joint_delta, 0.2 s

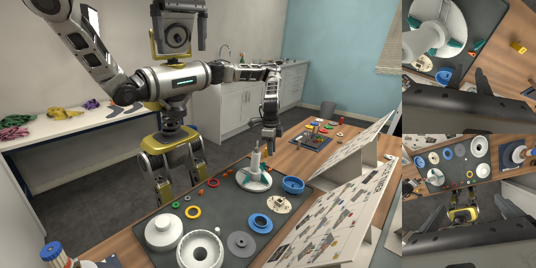R joints 160 31 -115 92 -32 106 -124, 310 -142 560, 0 0 -100, 0 -100 0, 110. L joints 83 66 -104 124 -113 73 -102, 370 260 120, 14 3 -99, -25 97 0, 30. Torso joints 456. Base. Camera 728 -448 578, -69 58 -44, 66 75 -3

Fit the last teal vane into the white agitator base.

L498518495511497485422500 B500500500
